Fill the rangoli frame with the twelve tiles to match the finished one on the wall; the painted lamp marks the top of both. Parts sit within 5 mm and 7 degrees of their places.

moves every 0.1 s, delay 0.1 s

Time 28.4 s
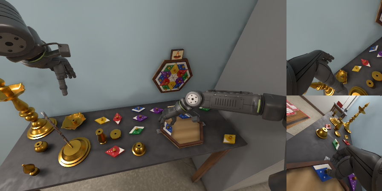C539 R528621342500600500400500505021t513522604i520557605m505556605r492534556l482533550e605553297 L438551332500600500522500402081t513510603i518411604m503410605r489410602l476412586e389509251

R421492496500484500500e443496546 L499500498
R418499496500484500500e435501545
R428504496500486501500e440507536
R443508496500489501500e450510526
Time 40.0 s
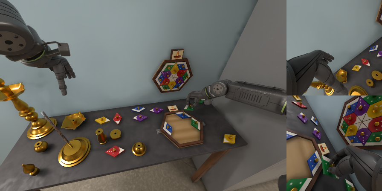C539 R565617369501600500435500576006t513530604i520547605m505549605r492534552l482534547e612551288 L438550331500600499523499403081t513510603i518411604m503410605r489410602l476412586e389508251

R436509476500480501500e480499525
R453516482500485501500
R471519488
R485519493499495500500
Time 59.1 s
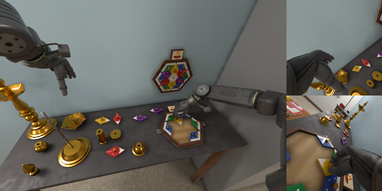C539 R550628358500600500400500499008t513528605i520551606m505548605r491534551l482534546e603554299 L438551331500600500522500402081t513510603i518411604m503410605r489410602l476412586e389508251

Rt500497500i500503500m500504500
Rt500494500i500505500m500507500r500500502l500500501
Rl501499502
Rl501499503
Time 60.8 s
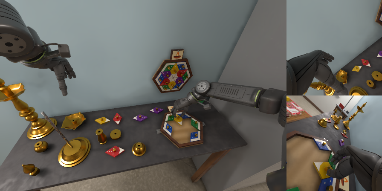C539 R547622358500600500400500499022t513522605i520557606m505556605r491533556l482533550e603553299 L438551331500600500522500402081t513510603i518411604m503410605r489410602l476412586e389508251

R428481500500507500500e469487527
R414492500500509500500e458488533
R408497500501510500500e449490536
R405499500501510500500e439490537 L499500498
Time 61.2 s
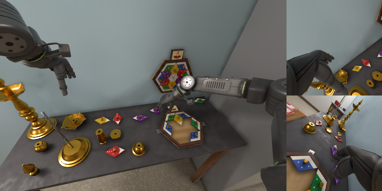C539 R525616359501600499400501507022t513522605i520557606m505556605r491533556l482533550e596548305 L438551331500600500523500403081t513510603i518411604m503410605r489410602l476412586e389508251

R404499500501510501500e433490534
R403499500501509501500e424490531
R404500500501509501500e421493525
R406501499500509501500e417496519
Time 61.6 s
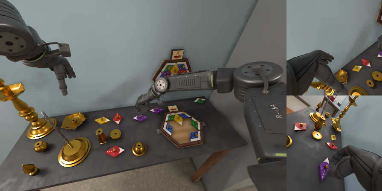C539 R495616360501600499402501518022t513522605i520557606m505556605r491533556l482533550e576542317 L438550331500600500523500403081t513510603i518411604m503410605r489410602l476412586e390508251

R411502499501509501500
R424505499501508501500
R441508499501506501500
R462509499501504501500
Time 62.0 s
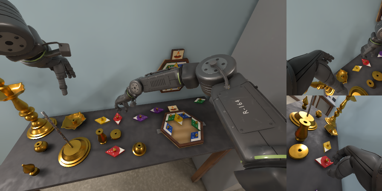C539 R468617361501600499404501527022t513522605i520557606m505556605r491533556l482533550e551540321 L438550331500600500523500403081t513510603i518411604m503410605r489410602l476412586e390508251

R480509498
hold
hold
hold
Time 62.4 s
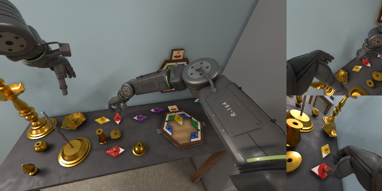C539 R461619361500600500404500529022t513522605i520557606m505556605r491533556l482533550e542542322 L438550331500600500523500403081t513510603i518411604m503410605r489410602l476412586e390508251

R499500498
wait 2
R500506498t500502500i500498500e502515502
R501513498t500506499i500496499m500498499r500501498l500500499e502522503
R501522499t500503500i500497500m500498500r500501500l501500500e501526502
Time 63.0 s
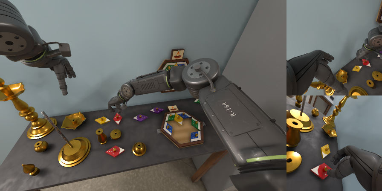C539 R461620361500600500404500529022t513522605i520557606m505556605r491533556l482533550e541543322 L438550331500600500523500403081t513510603i518411604m503410605r489410602l476412586e390508251

R501525499t500503500i500498500e498528502
R500524499t500503499i500498500m500498500r500500499l500500499e498526501
R500520498t499504500i500495500m500496500r500499500l500500501e499524500
Rt499504500i500494500m500495500l500500501e498518501
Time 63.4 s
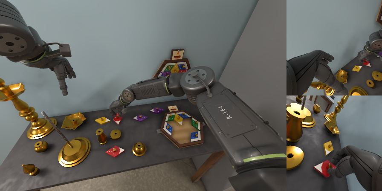C539 R461627361500600500404500529015t513526604i520553605m505554605r491534555l482533550e541549322 L438550331500600500523500403081t513510603i518411604m503410605r489410602l476412586e390508251

R500506497i500495500m500495500r500500501l500500501
Rt500504500m500495500
Rt500499500i500500499m500495500
Rt501504499i499497499m500499499r500500499l500500499
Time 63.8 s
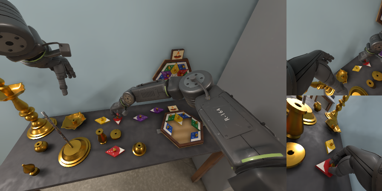C539 R461630361500600500404500529007t512529605i520549606m505549605r491534556l482533551e541552322 L438550331500600500523500403081t513510603i518411604m503410605r489410602l476412586e390508251

Rt501505498i499496499r500500498l501500498
Rt501506498r500500497
Ri500497499l501500498
R499499498r500500498l500500498
R499498498r500501498
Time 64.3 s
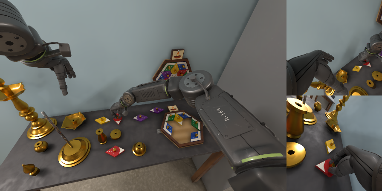C539 R462630361500600500404500529006t513530604i520548606m505549605r492534553l482533548e541552322 L438550331500600500523500403081t513510603i518411604m503410605r489410602l476412586e390508251

R500492498500501499500
R502483498
R512470497501504499500
R524462496501508500500
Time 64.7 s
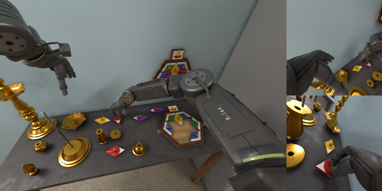C539 R462627361500600500405501530006t512530604i520548606m505549605r492535551l482533547e542550322 L438550331500600500523500403081t513510603i518411604m503410605r489410602l476412586e390508251

R543465494501514500500e539461496
R558475493500519500500e550467493
R572487491499523500500e564480490
R580494491499526500500e577502487
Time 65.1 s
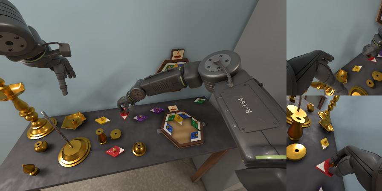C539 R476617360500600501410500544006t512530604i520548606m505549605r492535551l482533547e552537321 L438550331500600500523500403081t513510603i518411604m503410605r489410602l476412586e390508251

R584498490500527500500e588521481
R586499491500528500500e587528474
R588500491500529499500
R588499492500529499500e573523460
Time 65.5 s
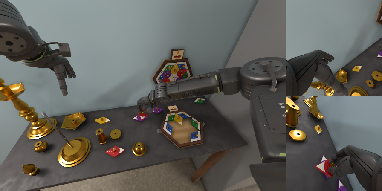C539 R502616358500600500427500568006t512530604i520548606m506549605r492535551l482533547e578539315 L438550331500600500523500403081t513510603i518411604m503410605r489410602l476412586e390508251

R587500491500529499500e565522456
R587500491500529499500e559520452
R588500492500528499500e553517448
R586501492500528499500e545515448
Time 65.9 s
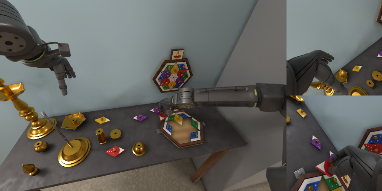C539 R530616355500600501452499588006t512530604i520548606m506549605r492535551l482533547e601546301 L438550331500600500523500403081t513510603i518411604m503410605r489410602l476412586e390508251

R578503492500525499500
R567507493500522499500
R550514494500516499500
R533519496499511499500
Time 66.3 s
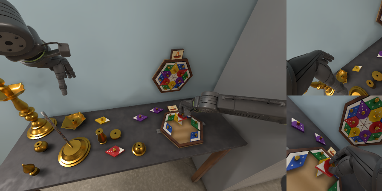C539 R554617354500600501477499597006t512530604i520548606m506549605r492535551l482533547e614550284 L438550331500600500523500403081t513510603i518411604m503410605r489410602l476412586e389508251

R518519497
R507515498
R503509498
R500504498
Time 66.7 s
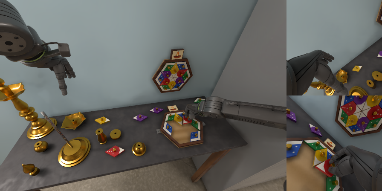C539 R561623353500600500484500599006t512530604i520548606m506549605r492535551l482533547e616553280 L438550331500600500523500403081t513510603i518411604m503410605r489410602l476412586e389508251

hold
hold
hold
R499501499501502500500
R498503500501504500500
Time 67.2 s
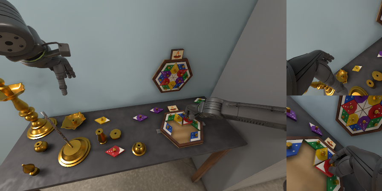C539 R561624353501600500484500599006t512530604i520548606m506549605r492535551l482533547e616553280 L438550331500600500523500403081t513510603i518411604m503410605r489410602l476412586e389508251

R498505500501505501500
R498506500500504501500
R499506500
R500506499
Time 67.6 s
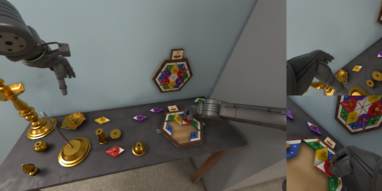C539 R561625353500600500489500599006t512530604i520548606m506549605r492535551l482533547e616553281 L438550331500600500523500403081t513510603i518411604m503410605r489410602l476412586e390508251

R501506499
R501506499
R500506500t500502500i499498500
Rt501500500i500499500m500499500
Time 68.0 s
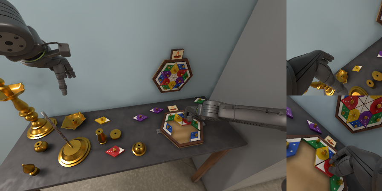C539 R561627353500600500489500599006t512530604i520548606m506549605r492535551l482533547e615553282 L438550331500600500523500403081t513510603i518411604m503410605r489410602l476412586e389508251

Rt500499500i500501500m500501500
Rt500499500i500502500m500502500
Rt500498500i500503500m500503500
Rt500497500i500503500m500504500
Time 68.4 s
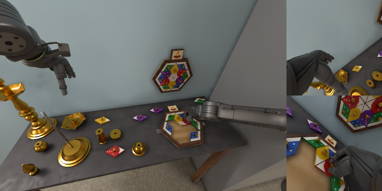C539 R561628354500600500489500599009t512528605i520550606m506550605r492535551l482533547e615554283 L438550331500600500523500403081t513510603i518411604m503410605r489410602l476412586e390508251

Rt500495500i500507500m500505500r500500502l500500501
Rt500495500
hold
Rm500502500r500500502l500500501
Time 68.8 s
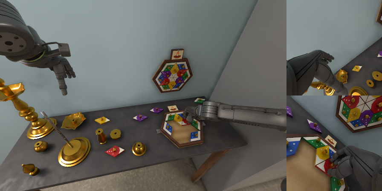C539 R561628354500600500489500599020t512523605i520556606m506555605r492534553l482533548e615554283 L438550331500600500523500403081t513510603i518411604m503410605r489410602l476412586e390508251

Rl500500501
Ri500500499l500500501
Rr500500501l501500501
Rl501500501
Rr500499501
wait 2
R498491499500501499500
R495481502500503499500 L499500498500500499500
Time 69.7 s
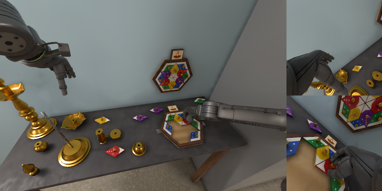C539 R561628354500600500489500599022t512522605i520557605m506557605r492534556l482533550e615554283 L438550331500600500523500403081t513510603i518411604m503410605r489410602l476412586e389508251

R485466509500511499500
R472458517500521500500
R453464526500534500500 L499500499500501500500
R436477533500545500500
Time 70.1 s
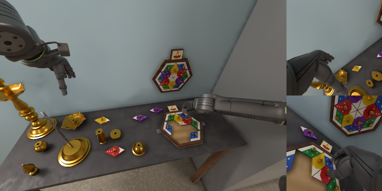C539 R556618357500600500503500600022t512522605i520557605m506557605r492533556l482533550e613551286 L438550331500600500523500403081t513510603i518411604m503410605r489410602l476412586e389508251

R424491537500552500500e400480587
R419500538500555499500e379476579
R428506534501549499500e379478559
R442510529502540499500e392488538 L499500497
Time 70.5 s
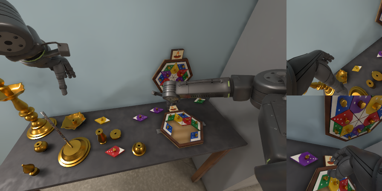C539 R534616369500600498556502583022t512522605i520557605m506557605r492533556l482533550e587545311 L438550331500600500522500402081t513510603i518411604m503410605r489410602l476412586e389508251

R462511520502527499500e423499520
R478510512502516500500e452505510
R491507505e475506505
hold
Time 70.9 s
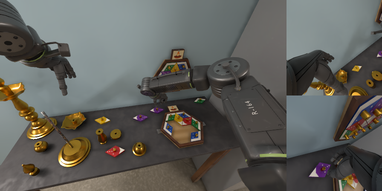C539 R522619376501600499579500562022t512522605i520557605m506557605r492533556l482533550e559541321 L438550331500600500522500402081t513510603i518411604m503410605r489410602l476412586e390508251

hold
hold
hold
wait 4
R500505498t500504500i500496500m500496500e495504501
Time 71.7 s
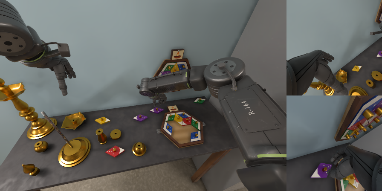C539 R521620377500600500579500561022t512522605i520557605m506557605r492533556l482533550e557542321 L438550331500600500522500402081t513510603i518411604m503410605r489410602l476412586e390508251

R500512498e491503501
R500520498e489508502
R500525498t501505499i499499500r500500499e489515503
R500524498t500502500i500499500m500498500r500501500e491517503
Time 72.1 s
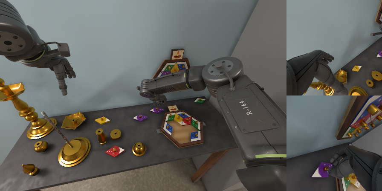C539 R521623377500600500579500561015t512526605i520553605m506553605r492533556l482533550e555541321 L438550331500600500522500402081t513510603i518411604m503410605r489410602l476412586e390508251

R500519498t500504500i500496500m500496500
R499511498t500503500m500496500
Rt500499500i500496500m500495500
Ri500501500m500495500
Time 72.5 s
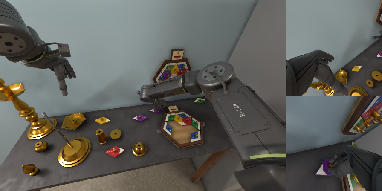C539 R521630377500600500579500561008t512529604i520551605m506550605r492534556l482533550e554545322 L438551331500600500522500402081t513510603i518411604m503410605r489410602l476412586e390508251

Rm500495500r500499500
Rt500501500i499500500m499500500
Rt501505499i499497500m500500499r500500499l500500499
Rr500500498l500500498
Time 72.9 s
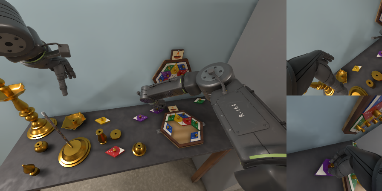C539 R521630377500600500579500561008t512527604i520551605m505545605r492534556l482533550e553546322 L438551331500600500522500402081t513510603i518411604m503410605r489410602l476412586e390508251

Rt500505499m500499499r500500497
R500495498i500497499l500500498
R500488498500499500500r500500498
R501476497500495500500i500496499m500499500r500501498l500501499
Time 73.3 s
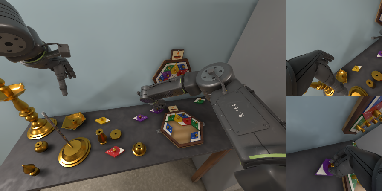C539 R521630377500600500579500561006t512530604i520550606m505546604r492534553l482533548e554546322 L438551331500600500522500402081t513510603i518411604m503410605r489410602l476412586e390508251

R503465494500487500500t501503499l500501499
R506463491500476500500e531473491
R510472486500464500500e543475487
R512484482500455500500e558494484
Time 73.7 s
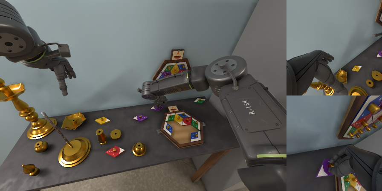C539 R522621376500600500571500570005t512530604i521549606m505545604r492534551l482534546e560539320 L438551331500600500522500402081t513510603i518411604m503410605r489410602l476412586e390508251

R513493479500448500500e572513479
R514497478500444501500e576529474
R515499479500442500500e573529468
R516499479500442500500t502504499m500499500e564526465
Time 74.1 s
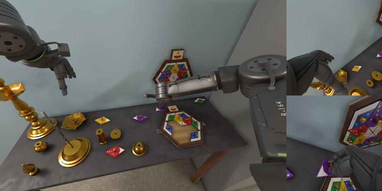C539 R526617370500600500525500597005t512529604i521549606m505545604r492534551l482534546e580539314 L438550331500600500522500402081t513510603i518411604m503410605r489410602l476412586e390508251

R516500479501442500500e553519465
R516500478500442501500e542515468
R515500478500442501500e531509473
R515500480500443501500e523511479
